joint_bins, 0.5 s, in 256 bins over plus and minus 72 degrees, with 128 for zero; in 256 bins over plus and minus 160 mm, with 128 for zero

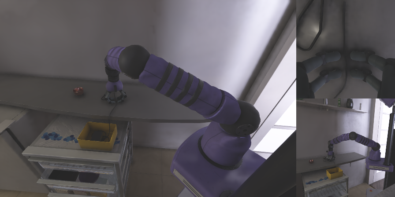R joints -42 64 -56 78 55 67 92, 639 124 767, 0 0 -100, -39 -92 0, 15, tips 18 -16 130, 18 16 130, -18 15 130, -18 -16 130. Torso joints 435. Camera 18 445 1281, 59 -56 -58, -66 -75 5

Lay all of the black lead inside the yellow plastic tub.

128 128 128 128 128 128 128 12 128 132 128 128 124 128 128 124 128 128 132 128 128
